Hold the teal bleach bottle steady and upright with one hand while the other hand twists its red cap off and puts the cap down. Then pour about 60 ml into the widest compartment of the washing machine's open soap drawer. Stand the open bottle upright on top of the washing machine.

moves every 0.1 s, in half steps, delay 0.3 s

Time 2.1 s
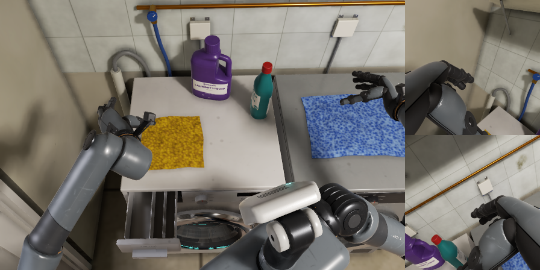C556 R601688416424549543553509584096t517487622i529606624m506607625r482607621e633735322 L449681392525563574590512458096t517513622i529394624m506393625r482393621e408692284

hold
R496502500498498502500
R490504501498494506500
R482508501493490513500
R474512502488486519500
R464516501486480525500
R454520500481474533500
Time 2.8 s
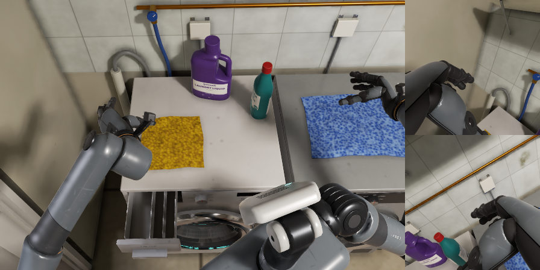C556 R599688416421547540550512586096t517487622i529606623m506607625r482607621e633735323 L449681392525563574590512459096t517513622i529394624m506393625r482393621e408692284

R450520498477472540500
R450518498474470544500
R450514496472470546500
R454510494470472546500
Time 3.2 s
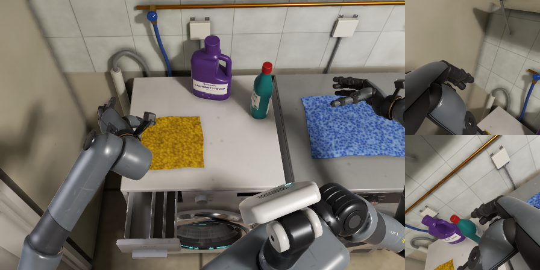C556 R590691415407532520531532590096t517487622i529606623m506607625r482607621e631738326 L449681392525563574590512459096t517513622i529394624m506393625r482393621e408692284

R462506493468474544500
R469502491466474543500
R472498494466476545500
R478496496466476545500
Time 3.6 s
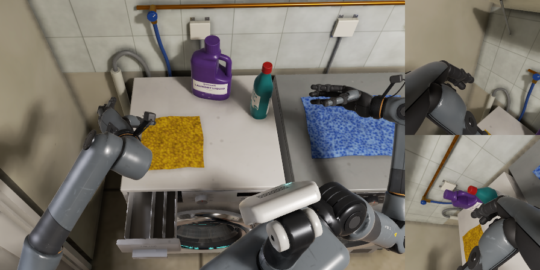C556 R580693413400500495496556583096t517487622i529606623m506607625r482607621e627743332 L449681392525563574590512459096t517513622i529394624m506393625r482393621e408692284

R482496497464476543500
R486494499462476541500
R492494499462478541500
R496494502460478541500
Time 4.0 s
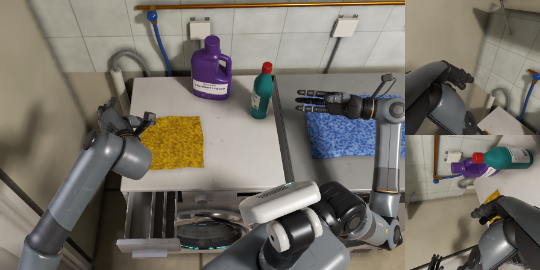C556 R575691412409464482461568562096t517487622i529606623m506607625r482607621e622748335 L449681392525563574590512459096t517513622i529394624m506393625r482393621e408692284

R500494506460478541500
R503494510461478539500
R505496512459476539500
R507496515459476539500
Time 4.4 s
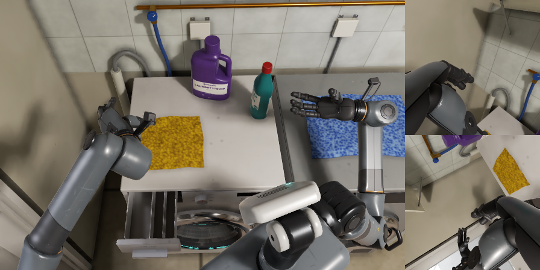C556 R574689412428432483431565532096t517487622i529606623m506607625r482607621e616752336 L449681392525563574590512459096t517513622i529394624m506393625r482393621e408692284

R511498517459476539500
R512500519457476537500
R512504521457476537500
R514508523459476537500
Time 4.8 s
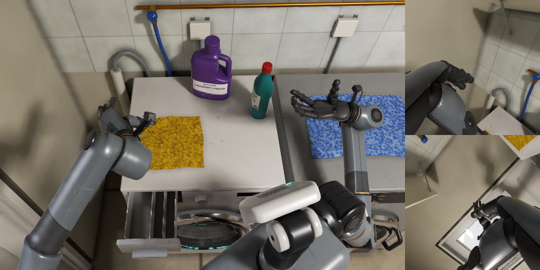C556 R576687415454411497411546500096t517487622i529606623m506607625r482607621e610756337 L449681392525563574590512459096t517513622i529394624m506393625r482393621e408692284

R514510525459474537500
R514512527459474537500e483508487
R514516527459474537500e485508487
R516520529459472535500e481508486
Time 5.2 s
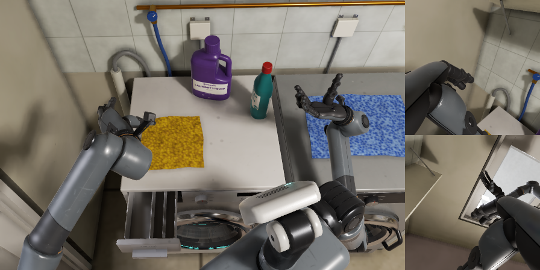C556 R580688421478405521405516472096t517487622i529606623m506607625r482607621e604759335 L449681392525563574590512459096t517513622i529394624m506393625r482393621e408692284

R514522529459472535500e479508488
R513524531461472537500e479508486
R511528531461472539500e485506483
R509530531461472537500e502498480
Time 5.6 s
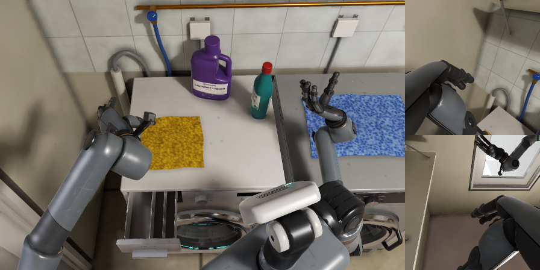C556 R584692429496412547414479453096t517487622i529606623m506607625r482607621e600761333 L449681392525563574590512459096t517513622i529394624m506393625r482393621e408692284

R510534529463470537500e502498480
R510536529463470539500e506496480
R508538529463472539500e508496479
R504540528465470539500e512494481
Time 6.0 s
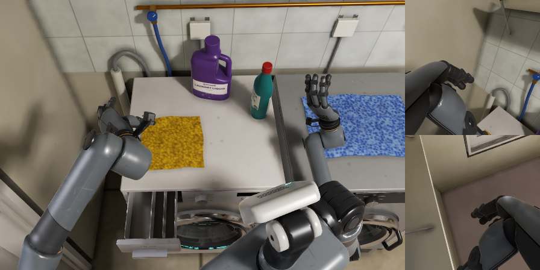C556 R587699437505430571437442448096t517487622i529606623m506607625r482607621e598762329 L449681392525563574590512459096t517513622i529394624m506393625r482393621e408692284

R502544526465470539500e507496483
R500544526464472541500e501498482
R498546524466472541500e505496482
R496546522468472542500e503496484
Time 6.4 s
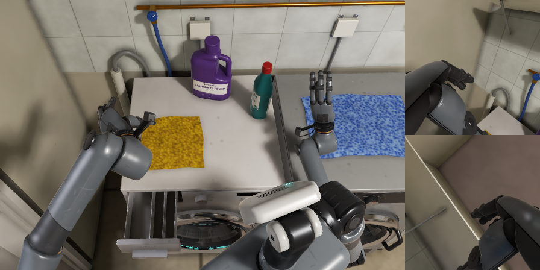C556 R589708444504454589470415457096t517487622i529606623m506607625r482607621e600761325 L449681392525563574590512458096t517513622i529394624m506393625r482393621e408692284

R494548520466472543500e505496484
R493550517468472546500e511494485
R491548515468474546500e505496486
R489550513468474546500e501498486
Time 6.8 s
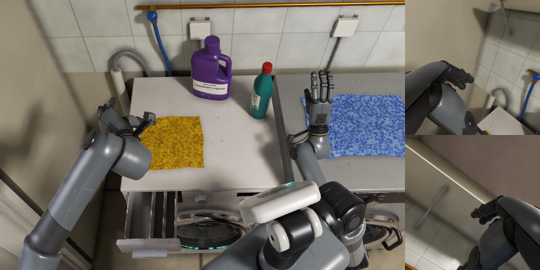C556 R588719449494477597507403478096t517487622i529606623m506607625r482607621e601760322 L449681392525563574590512458096t517513622i529394624m506393625r482393621e408692284

R485548511470474546500e499498486
R483548509472476548500e507494491
R483548507472476548500e513492491
R483548507470478548500e505496490
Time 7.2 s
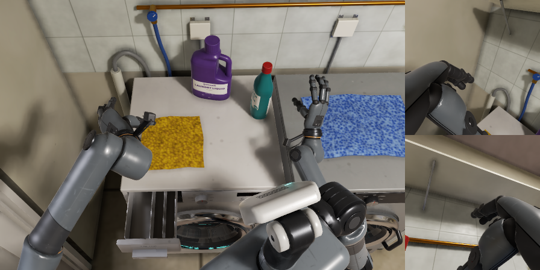C556 R585731453478495597542410505096t517487622i529606623m506607625r482607621e602760319 L449681392525563574590512459096t517513622i529394624m506393625r482393621e408692284

R482544504472480548500e510494495
R478544500474480548500e516492495
R480542498474482546500e520490498
R480538498474484546500
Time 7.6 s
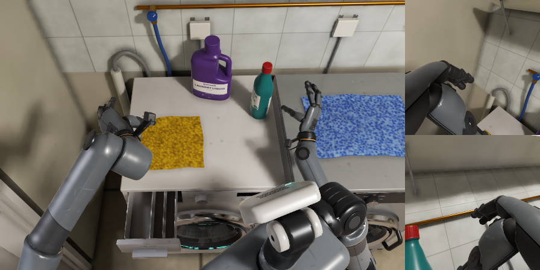C556 R580742454461504592568434532096t517487622i529606623m506607625r482607621e604758317 L449681392525563574590512458096t517513622i529394624m506393625r482393621e408692284

R480534498476486544500
R480532496479486538500
R484528497483488533500
R486522497486492527500
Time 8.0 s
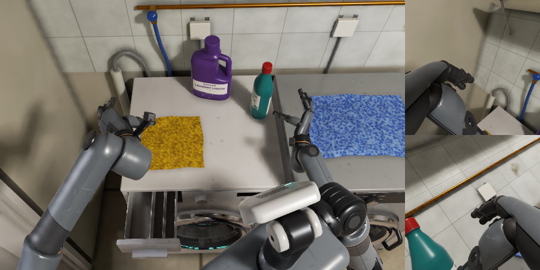C556 R575750454448504585580469551096t517487622i529606623m506607625r482607621e608757317 L449681392525563574590512459096t517513622i529394624m506393625r482393621e408692284

R488514497488494519500
R494510498493496513500
R498506500495496508500
hold
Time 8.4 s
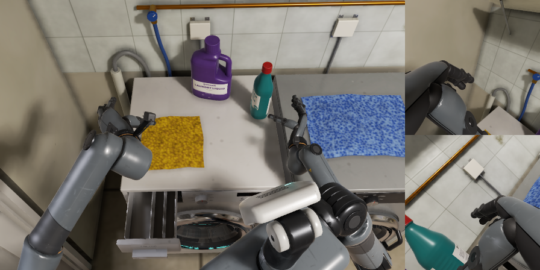C556 R571756453441501580580495559096t517487622i529606623m506607625r482607621e613754318 L449681392525563574590512458096t517513622i529394624m506393625r482393621e408692284

R500500500500500500500
hold
hold
R496500504
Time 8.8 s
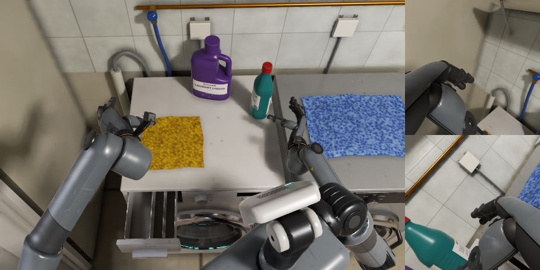C556 R570757453439500579579500561096t517487622i529606623m506607625r482607621e615752320 L449681392525563574590512458096t517513622i529394624m506393625r482393621e408692284

R491504511
R482510525
R473512538
R464512549
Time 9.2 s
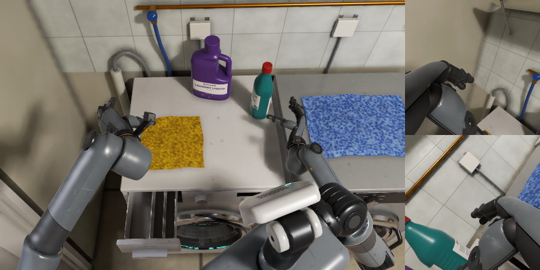C556 R570757454439500579579500561096t517487622i529606623m506607625r482607621e615753320 L449681392525563574590512459096t517513622i529394624m506393625r482393621e408692284

R457512557
R455510556e463518561
R460504553e465514555
R464500543
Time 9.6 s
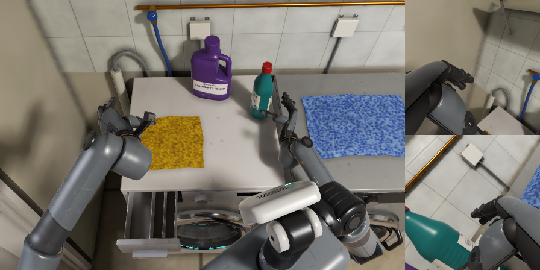C556 R563759463439500579579500561096t517487622i529606623m506607625r482607621e611756328 L449681392525563574590512459096t517513622i529394624m506393625r482393621e408692284

R473500532
R484500521
R491500511
R496500506
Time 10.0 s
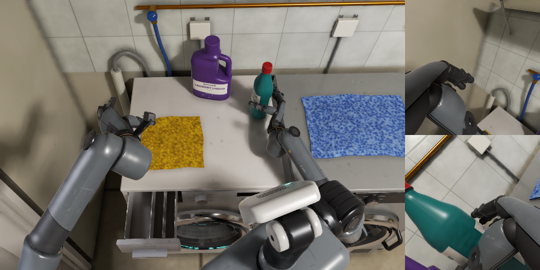C556 R555760473439500579579500561096t517487622i529606623m506607625r482607621e604759340 L449681392525563574590512459096t517513622i529394624m506393625r482393621e408692284

hold
hold
Lr500501500
Rt500504501i500496501m500495500r500495500 L502500498498502500500t500495502i499506501m500506500r501506500
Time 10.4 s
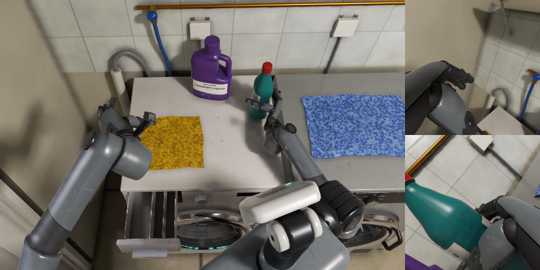C556 R553760476439500579579500561096t517487622i529606623m506607625r482607621e602760344 L449681392525563574590512459096t517513622i529394624m506393625r482393621e408692284

L504502498496506502500t500489502i499511501m500512500r501512500
Ri500496501m500495500r500495500 L508504499494510503500i499511501m500512500r501512500
Rt500506501i499494500m500495500r500495500 L512506497492514503500t500489500i499512500m500512500r501512500
Rt500508501m500495500r500495500 L518506497490518505500t500490500i499512500m500512500r501512500
Ri500495500m500495500r500495500 L522508496487522509500t500490500m500510500r500505500
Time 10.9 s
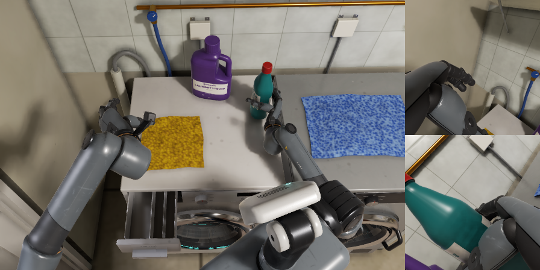C556 R553760476439500579579500561095t517491623i529602625m506603625r482602621e602760344 L450682392527564572589512456087t517505624i528403625m506401625r483402621e408692284

Rt500505500i500495500m500495500r500495500 L526510496483526511500t500495500m500505500r500505500
Rt500503500i499494500m500495500r500495500 L528512496481530510500t500496500m500502500r500503500
Rt500503500m500495500r500495500 L528512496483530511500t500501500
Rt500499500i500500501m500495500r500495500 L531512495483530513500t500495500i500504500m500502500
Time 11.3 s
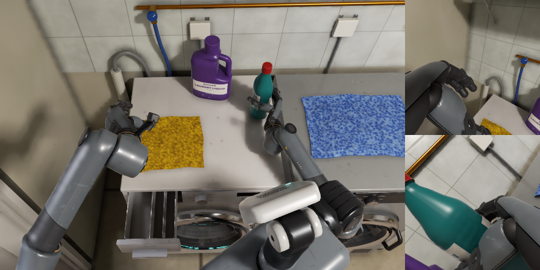C556 R553760476439500579579500561081t517499624i528596625m506597625r483596621e602760344 L454684391533572561581512442062t517493624i527416625m506415625r484413621e408692284

Ri500501500m500495500r500499500 L531512495485530515500t500499500i500501500m500501500
Rt500506500i500495500m500499500 L531512495485530515500t500497500i500502500m500502500
Rt500520501i499488500m500497500r500498500 L531512495485530515500t499500500i500498500m500499500
Rt501531499i499483500m500494500r500497500 L532512497487530517500m500499500
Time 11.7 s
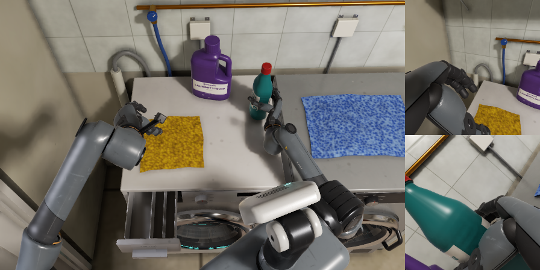C556 R553760476439500579579500561077t517499624i528593625m506592625r483592621e602760344 L461687389538582542565510424057t517491624i527418625m506416625r484416621e409691287

Rt501529498i499482500m500492499r500495500 L532514497489530517500m500499500
R502498500t501527497i498480499m500489499r500494500 L533514495489530517500
R502496500t501524498i498479499m500488499 L531514495488530519500
R500490498r500493500 L533512495490530519500
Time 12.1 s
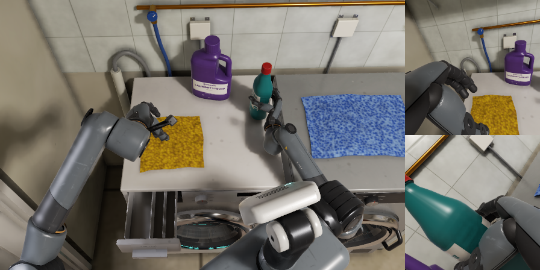C556 R553760476439500579579500561068t517507624i528591625m506592625r483592621e602760344 L467690388534590525545508411057t516490624i527417625m506416625r484416621e410690292

R495484494500498500500 L533512495492530519500
R489480487502496500500 L533512493494530520500
R482480474502494500500 L533514491494530520500
R473478462500490500500 L533514491496530520500
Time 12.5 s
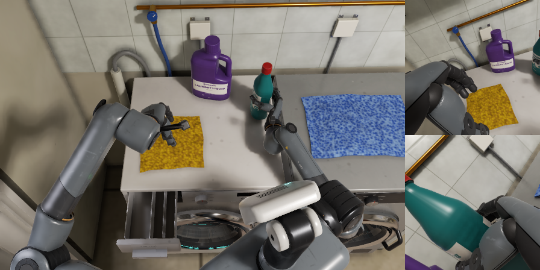C556 R553760476439500579579501561065t516509624i528590625m506591625r483591621e602759344 L474693387525596510522505403057t516490624i527417625m506416625r484416621e412688298

R464480449500486498500t503522498r500493500 L531512493496528520500
R455482438500484500500 L527510492497524518500
R446490427500482500500 L523508494499520514500
R440494421500480500500e511498459 L516506495499516510500
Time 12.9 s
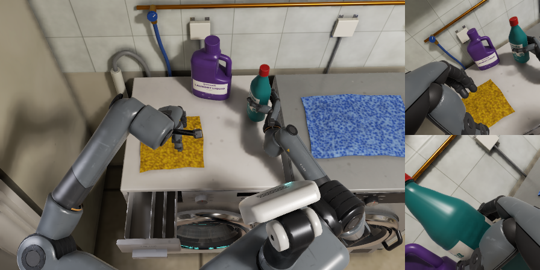C556 R548756469435500576576500565063t516510623i527589625m506590625r483591621e606758342 L481697385511599502499503400057t516490624i527417625m506416625r484416621e414686304

R439496417500478500500e508498456 L510506495499510508500
R437496416500478500500e511494461 L506504497500506504500
R437496416502478500500
R439498417502478500500
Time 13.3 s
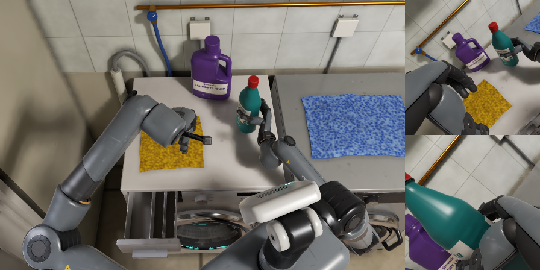C556 R536754453425500566566500575063t517510623i527589625m506589625r484590621e610757334 L485699384501600500485500401057t516490624i527417625m506416625r484416621e417685308

R437498416500476500500
R437498416500476500500t504522499r500494500
R439498417500478500500e504496474
R437496416500478500500e500498476
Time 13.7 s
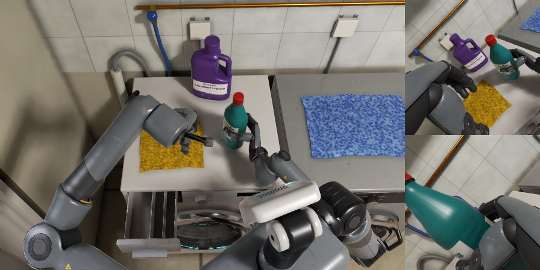C556 R522754434415500553553500585063t517510623i527589625m506589625r484590621e611756326 L486699384500600500483500401057t516490624i527417625m506416625r484416621e417685309

R437496416500478500500
R437498416500478500500
R439500417500478500500
R439498419500478500500t501523498
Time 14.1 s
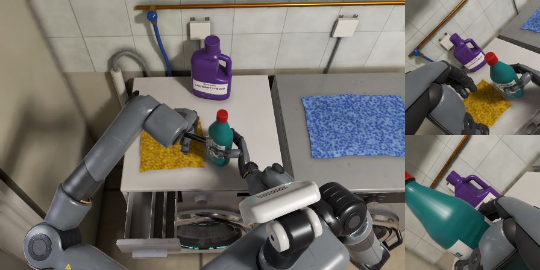C556 R507753416408500538538500592063t518509623i527589625m506589625r484589621e612755321 L486699384500600500483500401057t516490624i527417625m506416625r484416621e417685309

R442496425500478500500e498502502
R449498434500480500500
R458498444500484500500
R468498455500488498500
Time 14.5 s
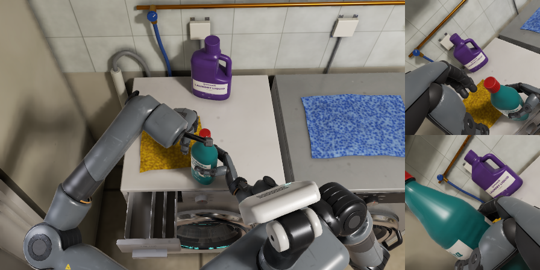C556 R494753397403500523523500597063t518509623i527589625m506589625r484589621e612755318 L486699384500600500483500401057t516490624i527417625m506416625r484416621e417685309

R478498470500492498500
R486500481500494500500
hold
R498498498
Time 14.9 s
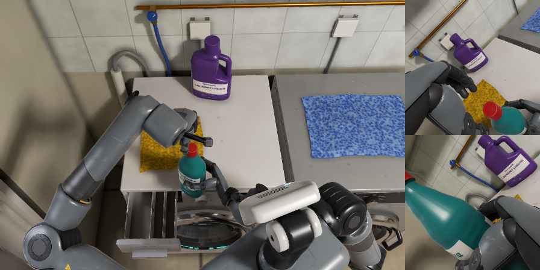C556 R485753386401500513513500599063t517509623i527589625m506589625r484589621e610755319 L486699384500600500483500401057t516490624i527417625m506416625r484416621e417685309

hold
hold
L500508500t500498500i500503500m500503500r500503500
L500518500t501498500i500501500m500501500r500504500
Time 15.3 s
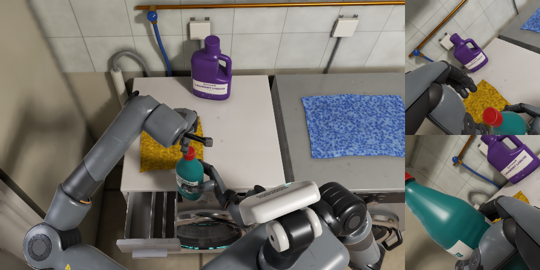C556 R484753384401500511511500599063t517509623i527589625m506589625r484589621e610756320 L486699384500600500483500401057t516490624i527417625m506416625r484416621e417685309

L498530500t501489499i500506500m500503500
L498542500t500497500i500502500m500503500
L498550502t500491499i500506499m500504499
L498550502t500503500i500499500m500502500e499530494
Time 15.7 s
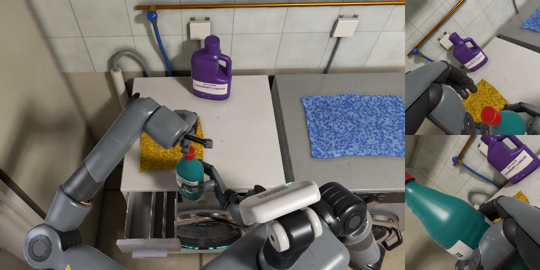C556 R484753384401500511511500599063t517509623i527589625m506589625r484589621e610756320 L486702384500600500483500401054t517488624i527418625m506418625r484419621e417686308

L498542500i500499500
L500532500
L500522500
L500512498
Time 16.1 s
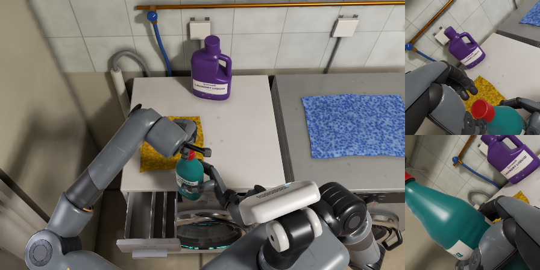C556 R484753384401500511511500599063t517509623i527589625m506589625r484589621e610756320 L485712384500600500483500401045t517482623i526422625m506421624r484420621e416691307

L500506498
hold
hold
hold
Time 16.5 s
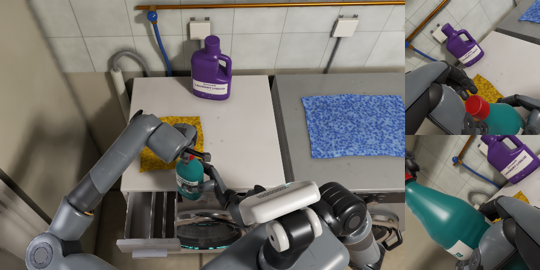C556 R484753384401500511511500599063t517509623i527589625m506589625r484589621e610756320 L485716384500600500483500401048t517486624i527421625m506421625r484420621e415694305

Lt500495500i500505500m500505500r500505500
hold
Lt500495500i500505500m500505500r500505500
Lt500496500i500505500m500505500r500505500
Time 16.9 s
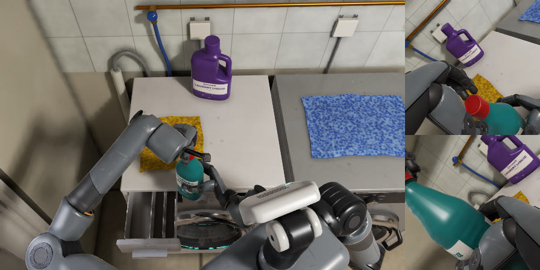C556 R484753384401500511511500599063t517509623i527589625m506589625r484589621e610756320 L485717384500600500483500401048t517486624i526421625m506421625r484420621e415694305

Lt500496500i500505500m500505500r500505500
Li500505500m500505500r500505500
Lt500496500i500505500m500505500r500505500
Lt500496500i500501500m500505500r500505500
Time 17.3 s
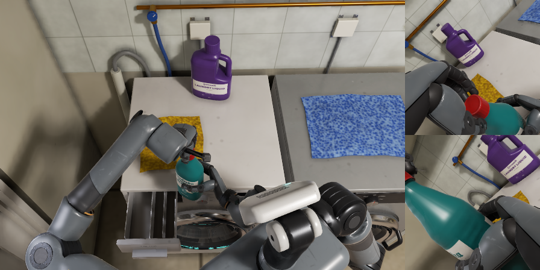C556 R484753384401500511511500599063t517509623i527589625m506589625r484589621e610756320 L485717384500600500483500401036t517480624i526427625m506428625r485427621e415694305

Lt500501500i500499500m500505500r500505500
Lt500495499i500504499m500501499r500505500
Lt501484496i499511497m500504498
Lt501482496
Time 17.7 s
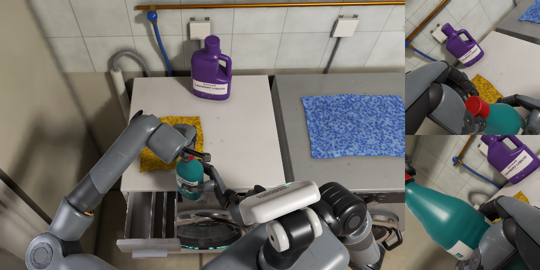C556 R484753384401500511511500599063t517509623i527589625m506589625r484590621e610756320 L485716384500600500483500401030t517478624i526430625m506433625r486433621e415694305

Lt502481495i499511497m500505498r500501500
Ri499482499r499494500 Lt502480495i499512497m500506498
Ri499482499r499494500 Lt502479495i499513497m500507498r500501500
Ri499482499r499494500
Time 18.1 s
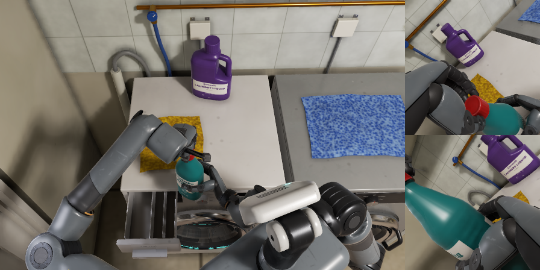C556 R484753384401500511511500599063t517509623i527589625m506589625r484590621e610756320 L485717384500600500483500401028t517476623i526431624m506433625r486437621e415694305

Ri499482499r499494500 Lt503479494
Ri500482499m500491498r499494500 Lt503479494i499514496m500508497
Ri500482499r499494500 Lt503478493i499515496
Ri500482499r499494500
Ri500482499r499494500 L502498500500494500500t503477493
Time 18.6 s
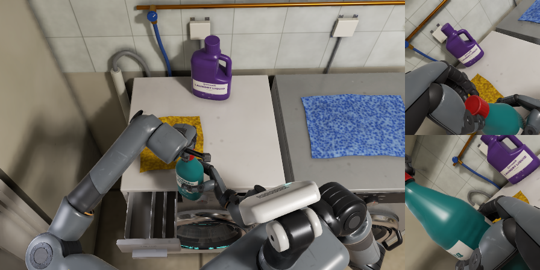C556 R484753384401500511511500599063t517509623i527589625m506589625r484590621e610756320 L485717384500600500483500401027t517475623i526431625m506433625r486438621e415694305

Ri500482499r499494500 L500498500500482500500i499516496
Ri500482499r499495500 L500500498500466502500t503476493m500509497
Ri500482499r499495500 L500500498500452502500t504474492
Ri500482499r499494500 L502500500500436502500t507473491i499517495m500511496
Ri500482499r499494500 L502498500500422500500e534470551
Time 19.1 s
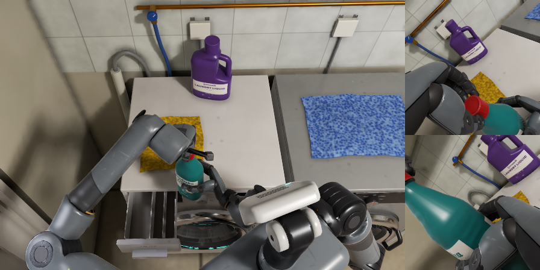C556 R484753384401500511511500599063t517509623i527589625m506589624r484590621e610756320 L485716384500600500493500400027t515475623i525431625m506432625r486438621e416693306

Ri500482499r499494500e497500492 L502498500500412500500e542456556
Ri500482499r499495500 L502500500500410502500e548426552
Ri500482499r499495500 L500498498500410502500e556404545
Ri500482499r499495500 L500500498500410502500e565406539
